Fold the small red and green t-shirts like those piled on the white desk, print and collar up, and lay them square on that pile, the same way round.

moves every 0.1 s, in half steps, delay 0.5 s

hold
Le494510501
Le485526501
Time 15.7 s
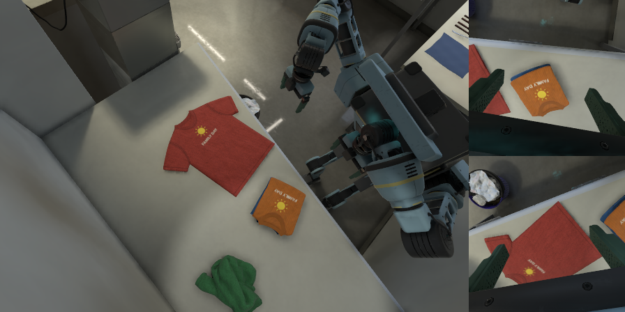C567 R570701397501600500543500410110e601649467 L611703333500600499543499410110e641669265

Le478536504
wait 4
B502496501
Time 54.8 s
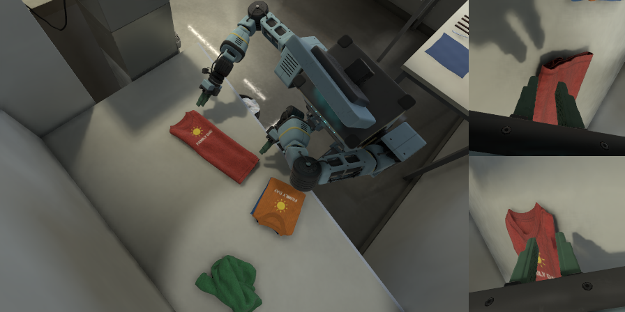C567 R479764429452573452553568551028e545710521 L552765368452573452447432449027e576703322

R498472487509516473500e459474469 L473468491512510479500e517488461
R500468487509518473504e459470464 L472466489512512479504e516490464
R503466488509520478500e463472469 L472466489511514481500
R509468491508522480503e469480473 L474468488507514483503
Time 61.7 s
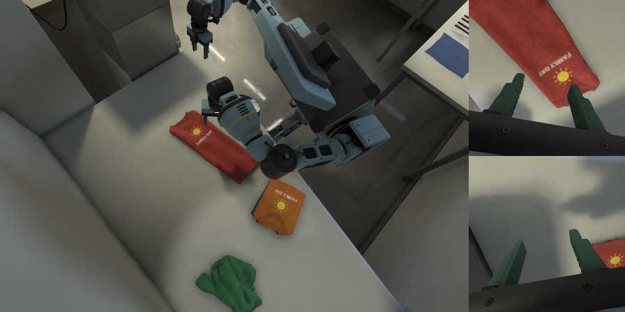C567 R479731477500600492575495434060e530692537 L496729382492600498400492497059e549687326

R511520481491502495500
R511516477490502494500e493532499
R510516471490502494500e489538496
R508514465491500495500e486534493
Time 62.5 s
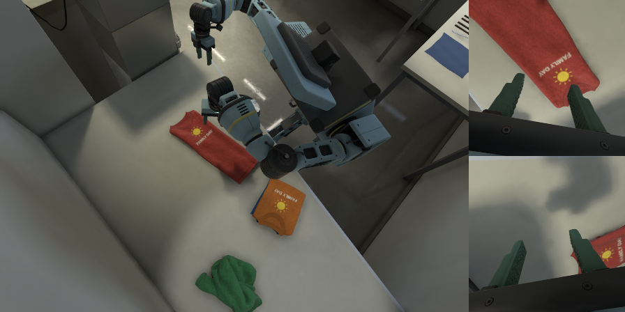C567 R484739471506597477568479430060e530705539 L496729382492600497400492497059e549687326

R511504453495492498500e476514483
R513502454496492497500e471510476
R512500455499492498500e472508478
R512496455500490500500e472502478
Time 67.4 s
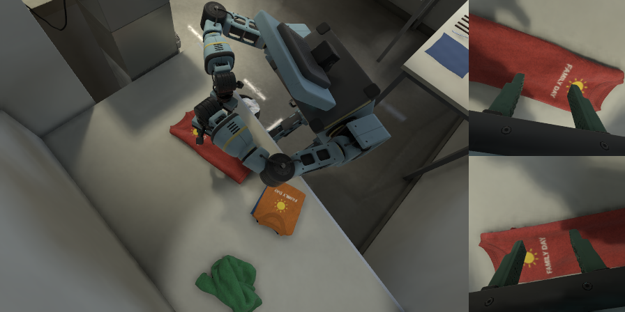C567 R508749403500600501580501440060e492688479 L489743368500600500417500556059e549696321

R499544479500500500500e497518475 L500562500500502500500
R499536483e499512479 L500552500500502500500
R500528487 L501540502
R499516494 L501520502
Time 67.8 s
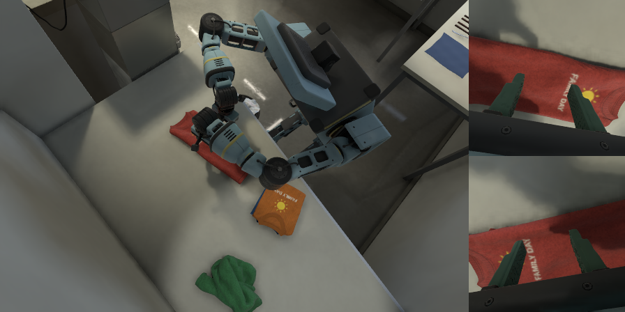C567 R508759396499600500578501438060e490693470 L488755367500600500421500561059e549704320

hold
L500500500
hold
hold
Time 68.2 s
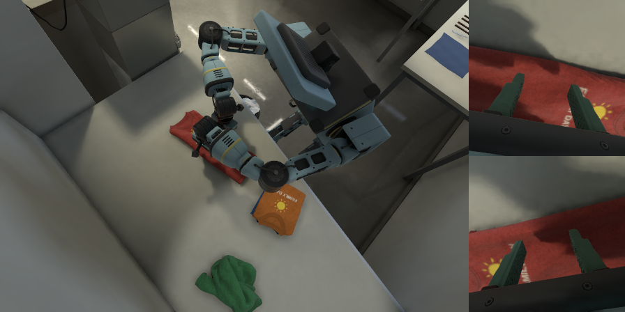C567 R508767392499600500578501438060e490697465 L488767367500600500422500562059e549710320

R500504500 L500504500
R500512500 L500512500e500498500
R500522500 L500522500
R500530500 L500530500
R500534500 L500536500
R500534500 L500534500
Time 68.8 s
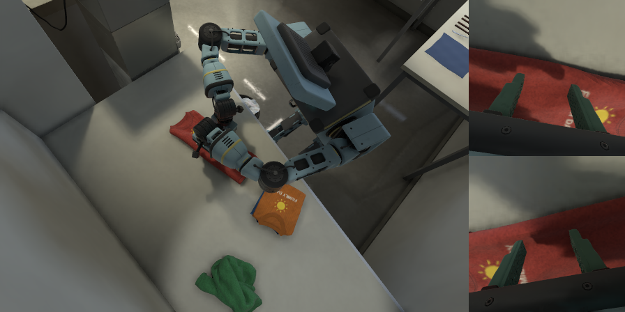C567 R508768392499600500578501438060e490698465 L488768367500600500422500562059e549711320

R500526500 L500524500
R500514500 L500514500
R501508502 L500508500
hold
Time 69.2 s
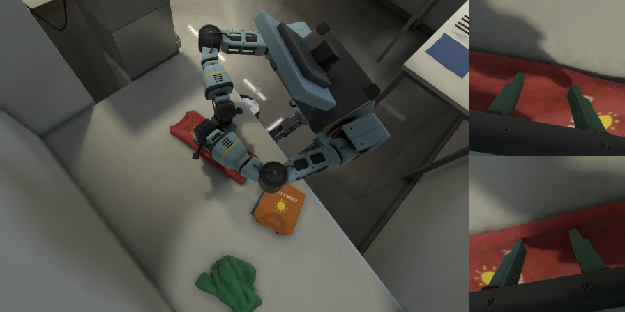C567 R508773392499600500578501438060e490701464 L488773367500600500422500562059e549714321

hold
R501508502502500499490 L500506500500500500490
R501506502502500499490 L500506500500500500490
hold
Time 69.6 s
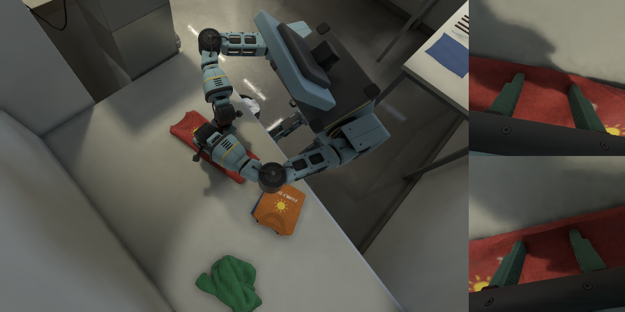C567 R508777392499600500578501438060e489703464 L488777367500600500422500562060e549715321

R498506501500502500503 L500506500500500500503
R498506501500502500494 L500506500500500500494
R501506502500500500490
hold
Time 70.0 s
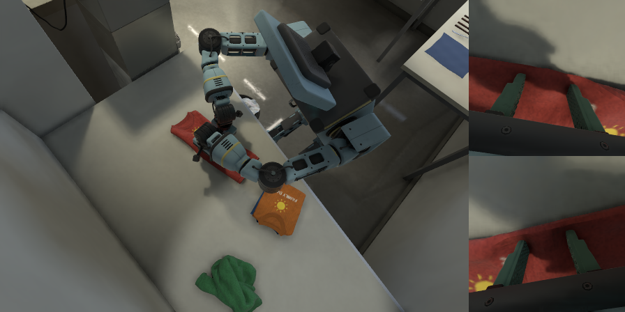C567 R508777392499600500579501438050e489703464 L488777367500600500422500562050e549715321

R499506503502500499503
R498506501502500499494 L500506500502500499492
R500506500500500500490
L500506500500500500500
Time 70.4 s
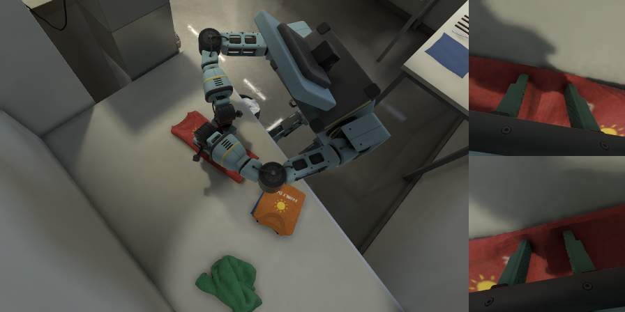C567 R508777392499600500578500438043e489703464 L488777367500600499422500562044e549715321

R501506502502500499503
hold
hold
R499506503500500500490 L498506501500500500493
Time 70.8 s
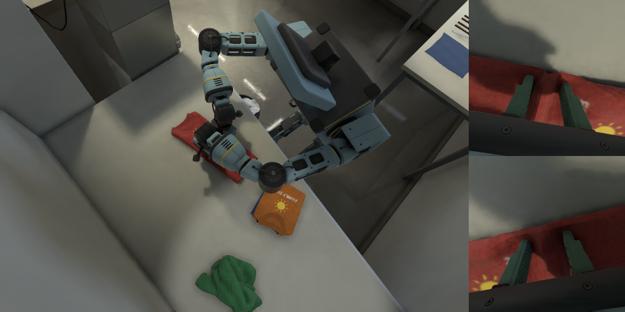C567 R508777392499600500578500438036e489703464 L488777367500600500422500562036e549715321

R499506503500500500490
hold
R500506500502500499503
R500506500502500499494 L500506500500500500493
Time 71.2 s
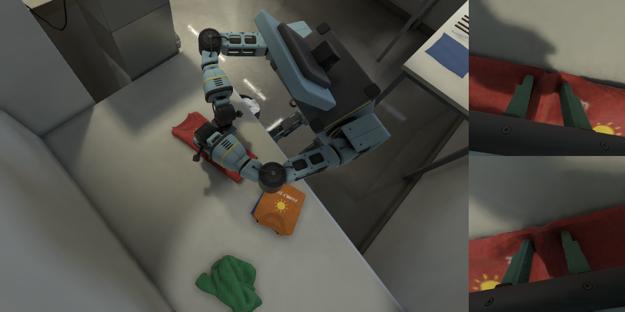C567 R508777392499600500578501438038e489703464 L488777367500600500422500562036e549715321

R500506500500500500490
R501506502500500500496
R499506503500500500503
hold
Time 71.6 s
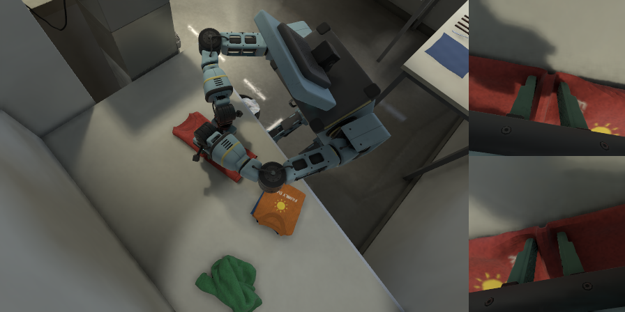C567 R508777392499600500578501438032e489703464 L488777367500600500422500562030e549715322

R500506500502502499490 L499506498500500500492
R500506500502502499490
R499506503499500498500
R499506503
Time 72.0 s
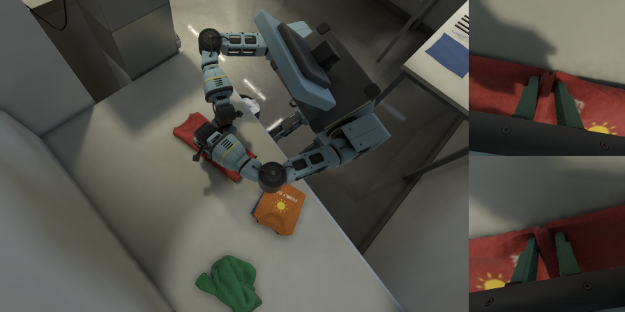C567 R508777392499600500579501438025e489703464 L488777367500600500422500562023e549715322

R501506502500500500492 L500506500500500500492
R500506500502500499492 L499506498500500500492
R500506500502500499494
L500506500
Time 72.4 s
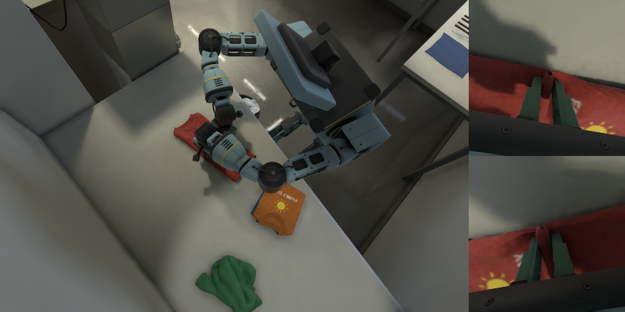C567 R508777392499600500578501438015e489703464 L488777367500600500422500562015e549715321

hold
hold
hold
hold
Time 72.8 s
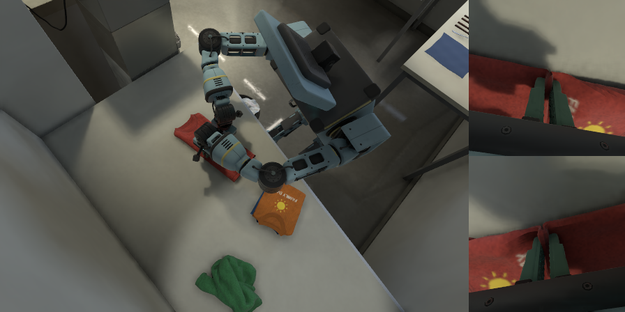C567 R508777392499600500578501438008e489703464 L488777367500600500422500562008e549715321

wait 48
R501494502 L499494498
R501482502e500482504 L499480498
R500468500 L500466500
R500456500 L502456499
R500446500 L500448500
R500442500 L498442501e499464498
R500438500 L500438500e501462497
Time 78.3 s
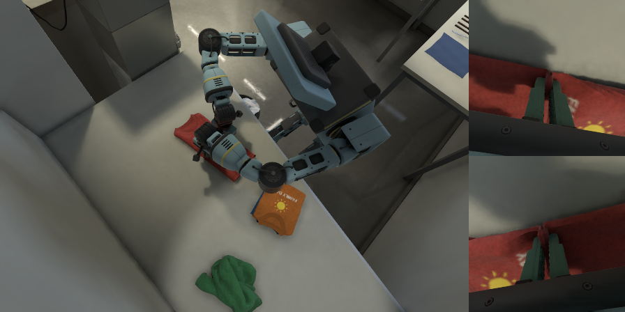C567 R508775392500600500578501438008e489702464 L488775367500600500422500562008e549714321

R500436500 L501438497e498466501
R501436497 L501438497e500466500
R501438497 L501438497
R499438498500498500500 L503436496500498500500
